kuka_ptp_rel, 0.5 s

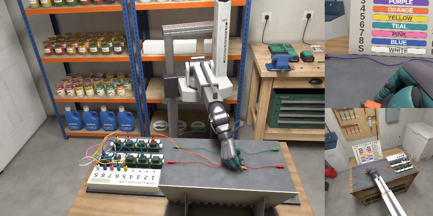R joints 2 91 140 13 -43 33, 826 35 26, 27 51 -82, 88 -47 -1, 6, tips 15 30 122, 15 66 123, 6 37 87, -8 31 79, -18 32 70. Torso joints 555. Base. Camera 1678 -334 925, -84 4 -54, 9 99 -7

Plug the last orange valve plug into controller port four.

GRIP(0.1)
SET_thumb({thumb_x 0.2, thumb_y 6.7, thumb_z 0.0})
SET_index({index_x -0.1, index_y -0.5, index_z 0.1})
